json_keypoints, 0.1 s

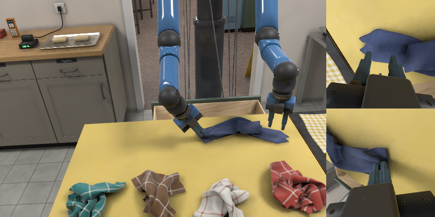R 572 -119 836, -16 50 -85, 36 -77 -53, 3. L 575 174 856, -1 0 -100, -46 -89 0, 37. Base. Camera 1492 -210 1547, -84 -4 -54, -1 100 -7
{"right": {"points": [591.8, -180.0, 937.8, 568.1, -110.7, 842.1, 576.3, -128.3, 830.0]}, "left": {"points": [576.1, 173.8, 975.7, 562.1, 148.7, 855.7, 588.2, 199.3, 855.6]}, "base": [0.0, 0.0, 0.000]}

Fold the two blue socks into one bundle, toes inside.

{"right": {"points": [591.9, -180.0, 937.7, 568.7, -111.7, 841.3, 575.8, -127.1, 830.7]}, "left": {"points": [579.2, 185.8, 964.3, 565.8, 161.0, 844.2, 592.8, 211.0, 844.4]}}
